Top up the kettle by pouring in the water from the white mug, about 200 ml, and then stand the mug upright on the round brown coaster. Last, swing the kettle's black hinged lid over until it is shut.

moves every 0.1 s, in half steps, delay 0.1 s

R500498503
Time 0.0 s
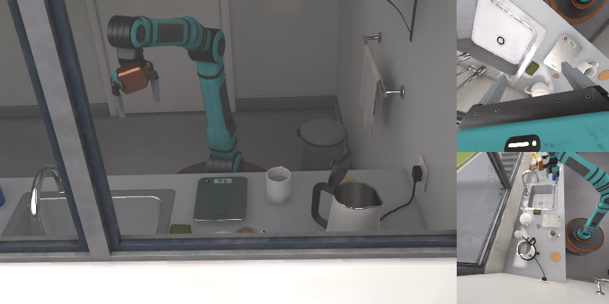C536 R423709603500600500574500567110

R506502505499498501500
R514510508497492503500
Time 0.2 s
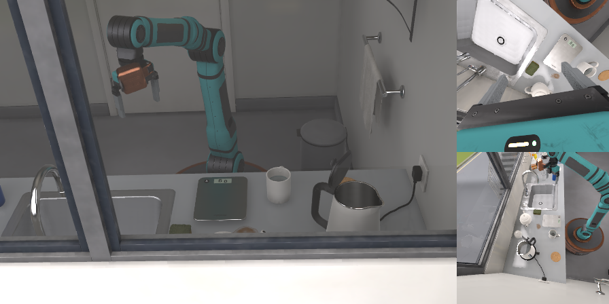C536 R423709602500600500574500567110

R532524516495482506500
R549540521493472510500
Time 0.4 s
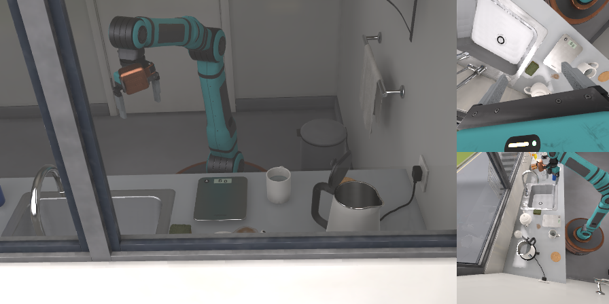C536 R424710603499600499572501569110

R572558529491460516500
R588574535488448519500
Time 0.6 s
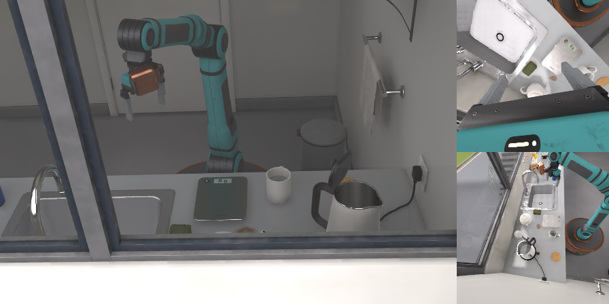C536 R428714604496600497566504575110

R600586539487438523500
R608590540484430526500
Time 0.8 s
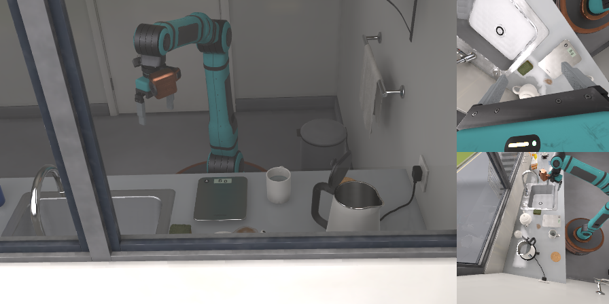C536 R435720607491599493554510584110

R609590539484426529500
R610586537484422529500
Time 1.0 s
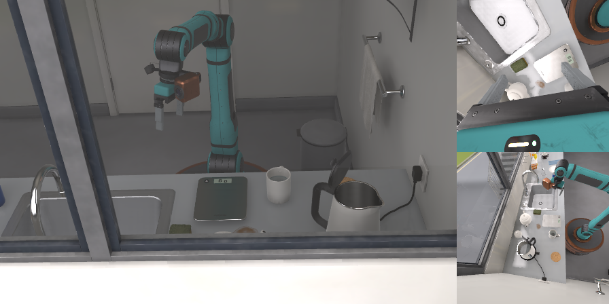C536 R444728610486598487535518592110

R612582536485420530500
R610578534484418532500
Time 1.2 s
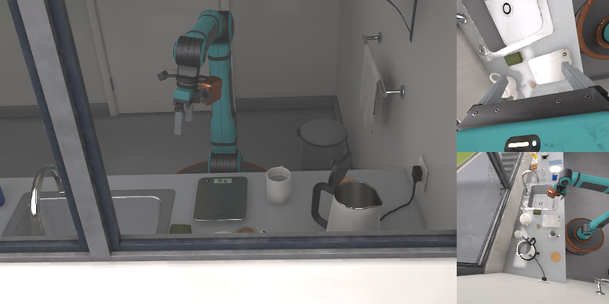C536 R453735613481596479512524596110

R612572533484416532500
R612568533484416532500
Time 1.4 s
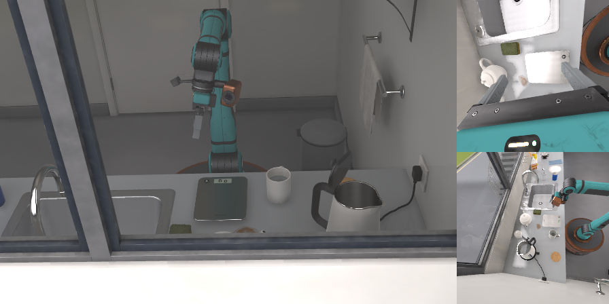C536 R462742616478593470488528595110

R613564532483416533500
R614564530483414533500
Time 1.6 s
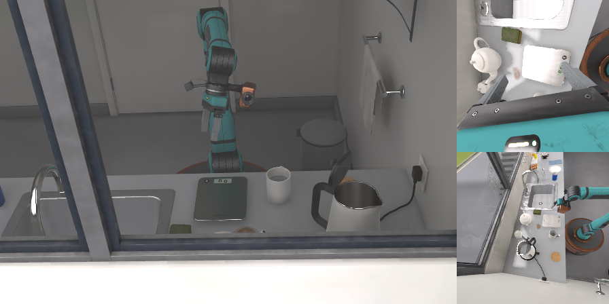C536 R471748618477589461463530588110

R614562530481414535500
R617560530481414535500
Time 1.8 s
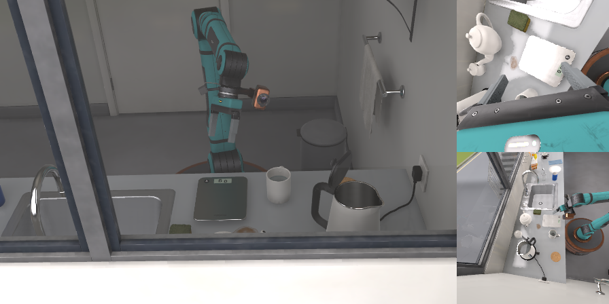C536 R480753621479585451440529575110

R619560531481416535500
R620560533481416535500
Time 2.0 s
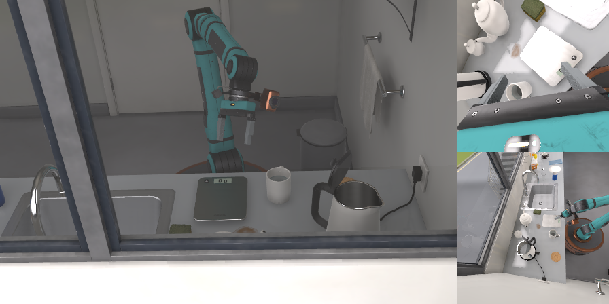C536 R490758623484580442421525556110

R619562531480418533500
R619566531480418533500
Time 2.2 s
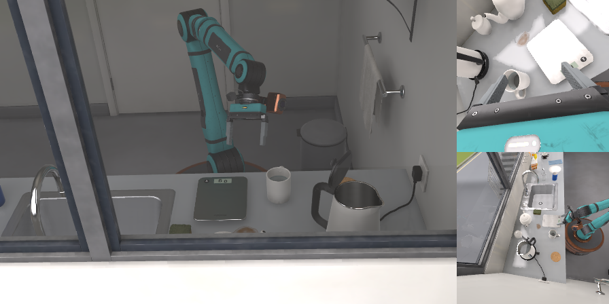C536 R499763626490575435408519535110

R608564527480424530500
R593562521481434526500
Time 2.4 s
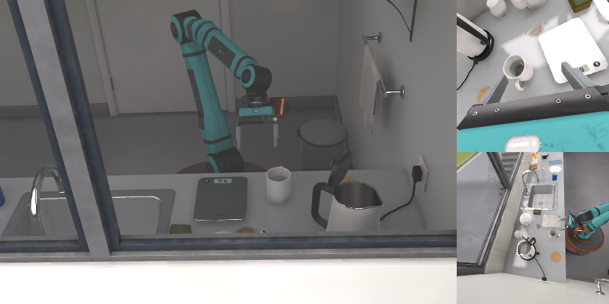C536 R509769629499570429401511512110

R570552510486450517500
R547544503492470509500
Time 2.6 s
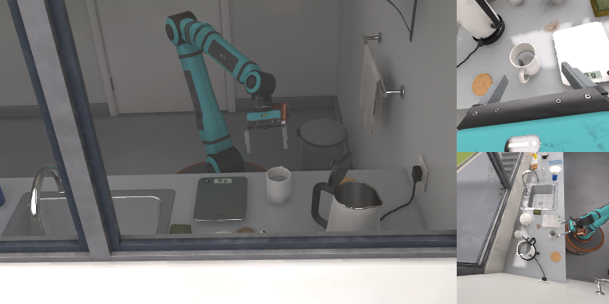C536 R516774630507567426400503494110

R525528496
R511516497499494501500
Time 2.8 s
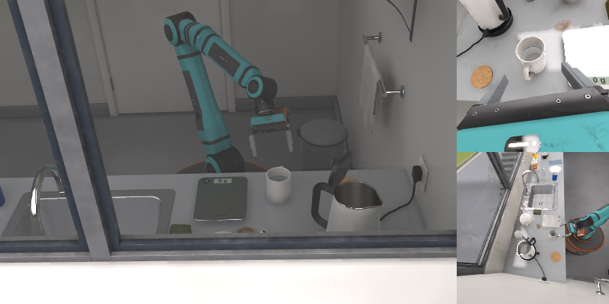C536 R520778631511565425401500485110

hold
hold
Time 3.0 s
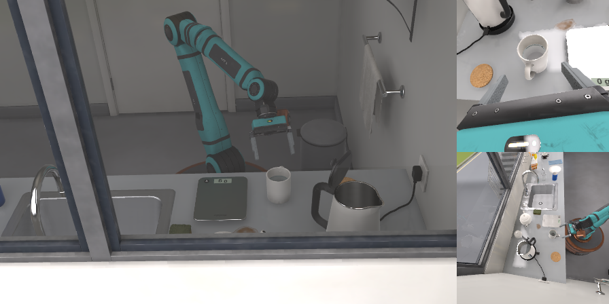C536 R521779630512565425401500484110

hold
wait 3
R499496501
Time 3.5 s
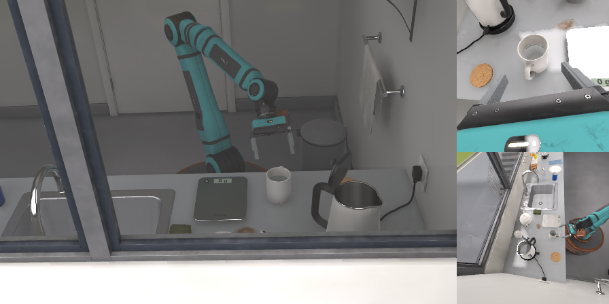C536 R521779630512565425401500484110

hold
hold
hold
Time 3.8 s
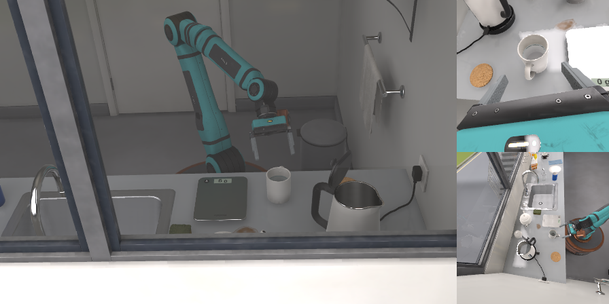C536 R521779630512565425401500484110

R499498499
R500502494
R500506489
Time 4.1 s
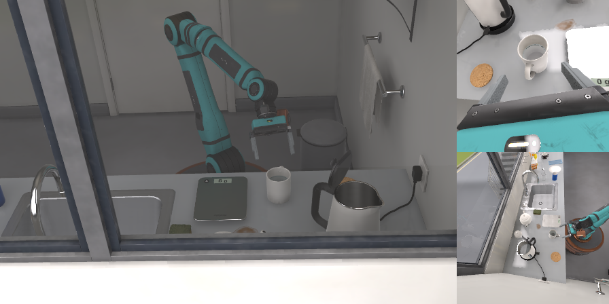C536 R521779630512565425401500484110

R499516477
R499524466
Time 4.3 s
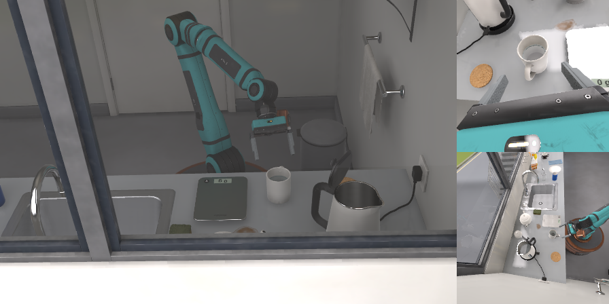C536 R521779629512565425401500484110

R500534450
R501542441
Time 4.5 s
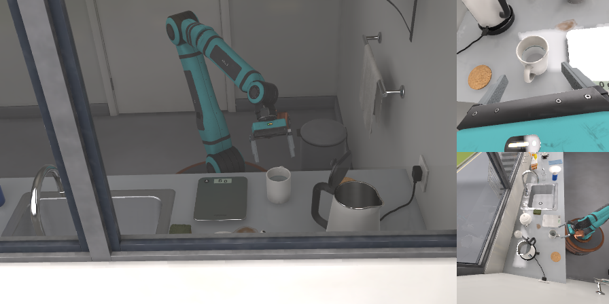C536 R521781627512565425401500484110

R503548435
R503550435
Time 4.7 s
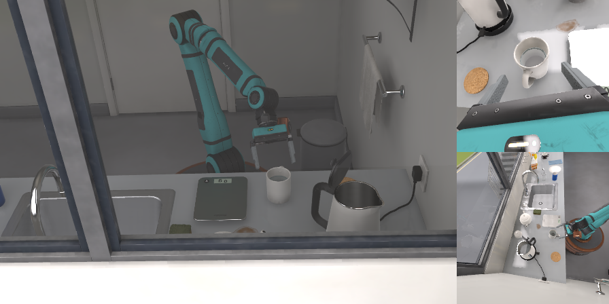C536 R521784622512565425401500484110

R505546442
R504538452
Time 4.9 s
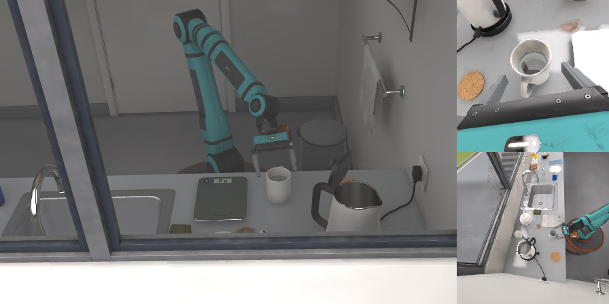C536 R521789617512565425401500484110

R504528466
R502520477
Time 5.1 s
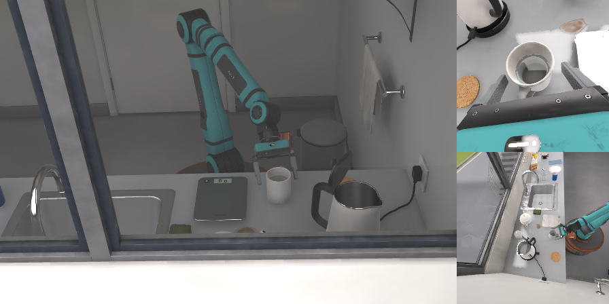C536 R522792612512565425401500484110

hold
hold
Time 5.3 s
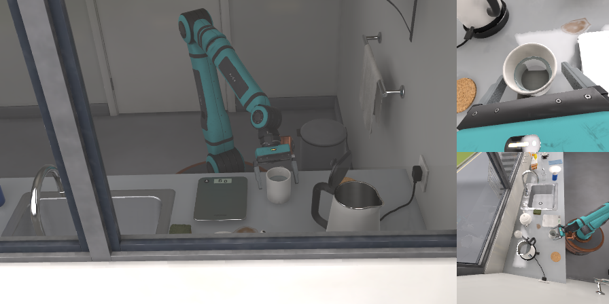C536 R522794610512565425401500484110

hold
hold
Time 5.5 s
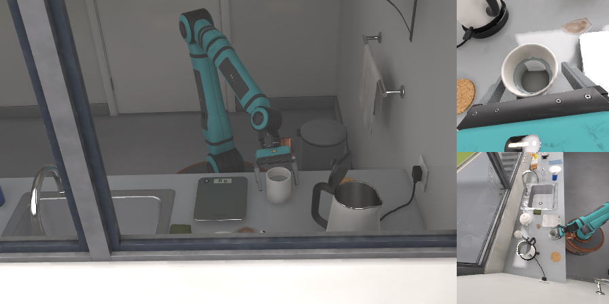C536 R522795609512565425401500484110

hold
R499498501500500500460
R499498501500500500460
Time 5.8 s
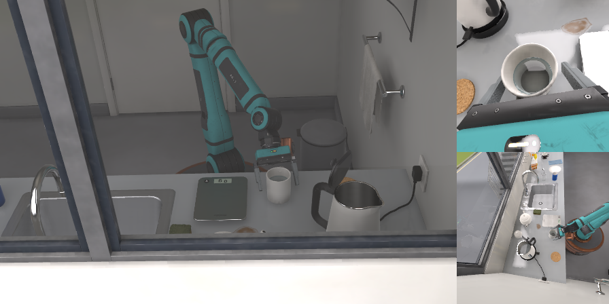C536 R522795609512565425401500484110

R499498501500500500460
R499498501500500500460
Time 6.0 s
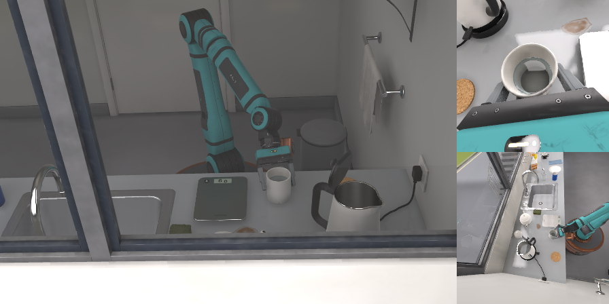C536 R522795609512565425401500484077

R499498501500500500490
R499498501500500500490
R499498501500500500490
hold
R500496500
R500490500
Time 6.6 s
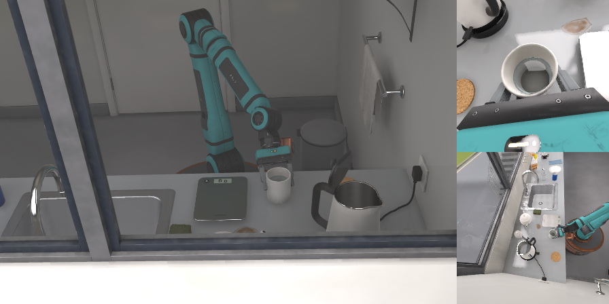C536 R522795609512565425401500484077

R503478500
R513460495
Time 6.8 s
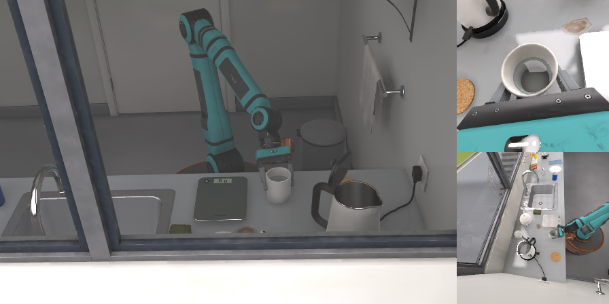C536 R523795609512565425401500484077

R524444489
R547432479499502499500
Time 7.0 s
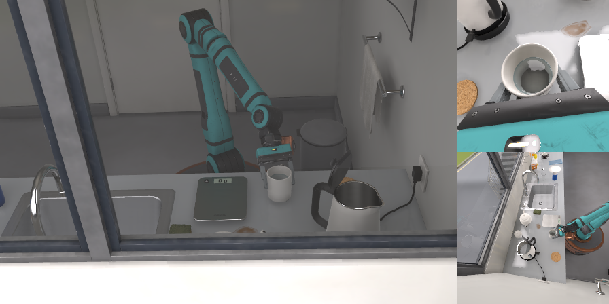C536 R524792609512565425401500484077

R568426471499504499500
R592420463499508499500
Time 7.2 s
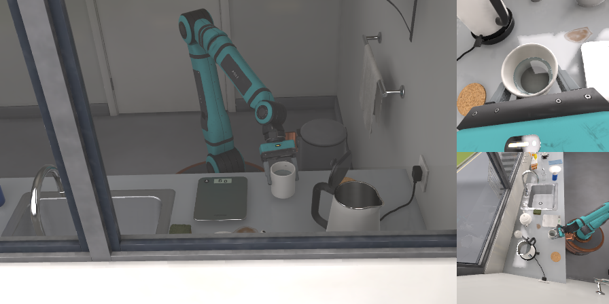C536 R527787607512565425401500484077

R609416459499510499500
R620410456499514499500
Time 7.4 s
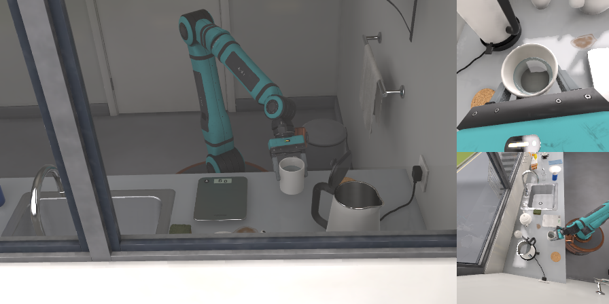C536 R535781604510565425401500487077

R623406456499516499500
R622404455499518499500
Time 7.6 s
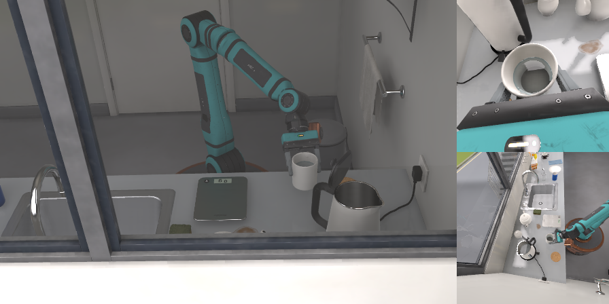C536 R545774600507565425400500491077

R619402455499520499500
R617402454499520501500
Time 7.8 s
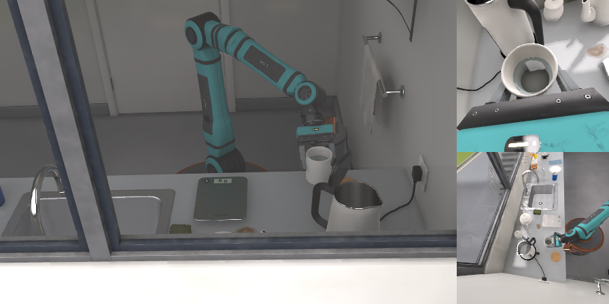C536 R555766596503565424400500496077

R616400449499522499500
R613402444500522494500
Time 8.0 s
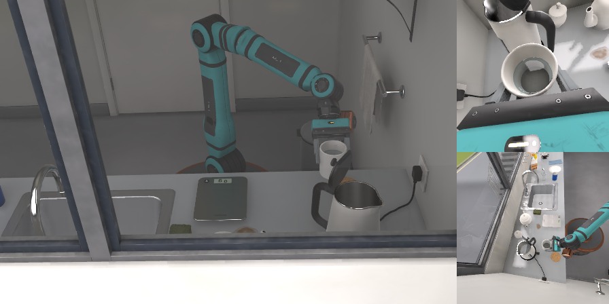C536 R565758593498566425400500502077

R607404435502524489500
R598412424506524481500
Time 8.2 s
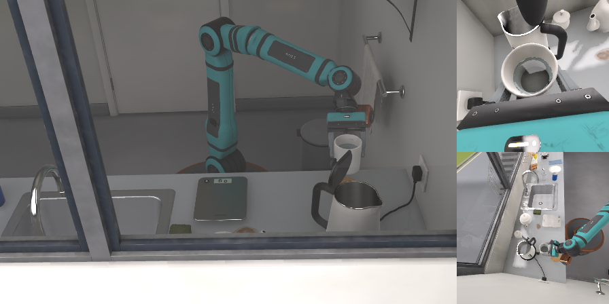C536 R574751588494566425400502509077

R590422415509524476500
R577440403513522468500
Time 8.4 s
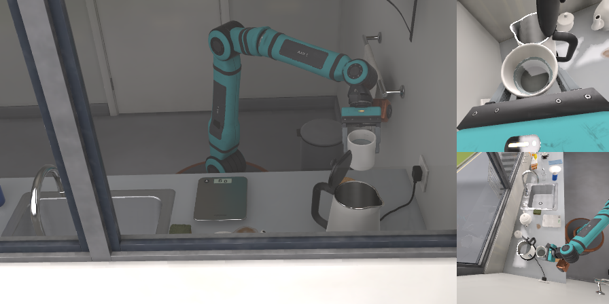C536 R582744582492568427402506517077

R564456396514522464500
R546476395514518464500
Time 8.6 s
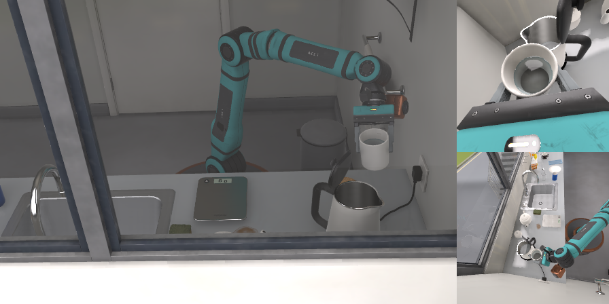C536 R589739574494572431404514523077

R529492401513514466500
R514506415510510471500
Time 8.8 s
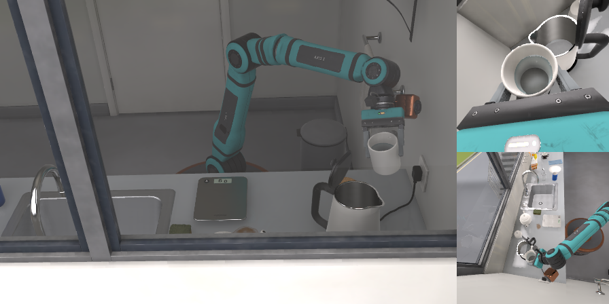C536 R593738565498576435407522530077

R502512431508506477500
R493514449505502486500
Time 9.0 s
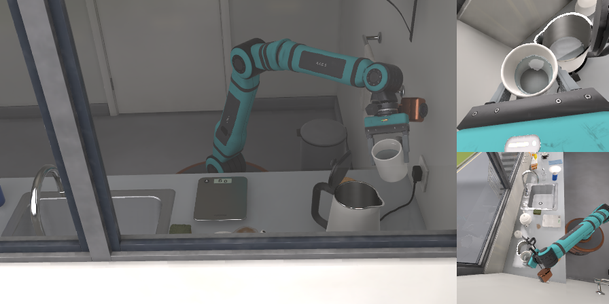C536 R595739558502578437410529533077

R489508468503500491500
R490504485501500496500
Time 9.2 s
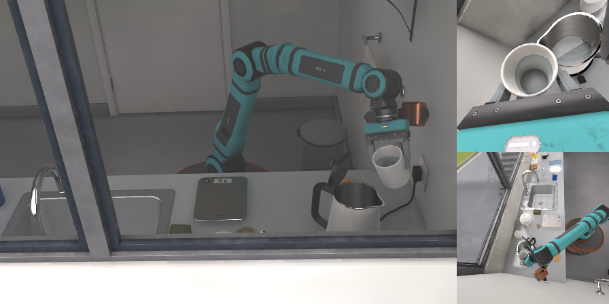C536 R594740553505579439412532534077

R494500495
hold
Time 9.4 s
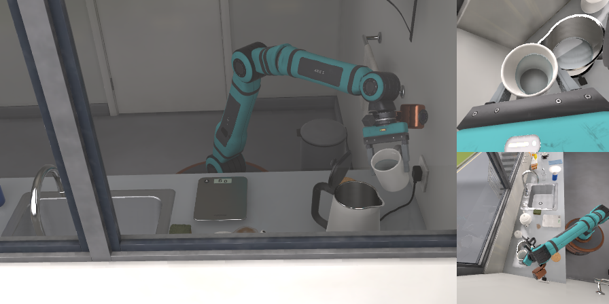C536 R593741552506579439412533534077

hold
hold
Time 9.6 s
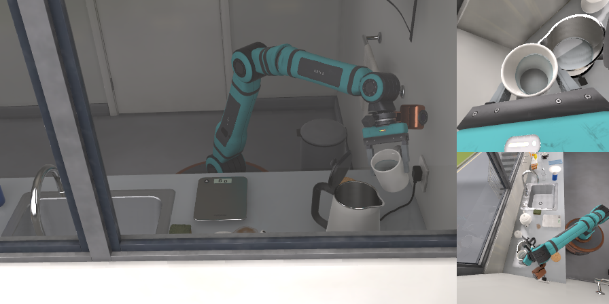C536 R593741552506579439412533534077

hold
hold
